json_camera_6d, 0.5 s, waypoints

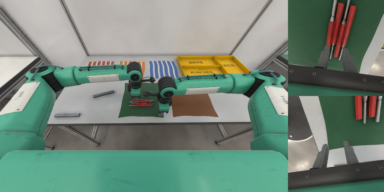R 98 89 577, 0 61 79, 0 -79 61, 35. L -44 15 614, 0 61 79, 0 79 -61, 28. Base. Head 0 52. Camera 1353, 0 -61 -79
{"right": {"position": [0.098, 0.089, 0.577], "rotation": [-1.000, 0.001, 0.000, -0.001, -0.789, 0.615], "gripper": 0.035}, "left": {"position": [-0.044, 0.015, 0.614], "rotation": [1.000, -0.002, -0.003, 0.000, 0.789, -0.614], "gripper": 0.028}, "base": [0.000, 0.000, 0.000], "head": [0.000, 0.906]}

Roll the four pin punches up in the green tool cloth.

{"right": {"position": [0.085, 0.097, 0.584], "rotation": [-1.000, 0.003, 0.001, -0.002, -0.789, 0.614], "gripper": 0.035}, "left": {"position": [-0.111, 0.076, 0.570], "rotation": [1.000, -0.011, 0.003, 0.010, 0.789, -0.614], "gripper": 0.033}, "base": [0.000, 0.000, 0.000], "head": [0.001, 0.906]}
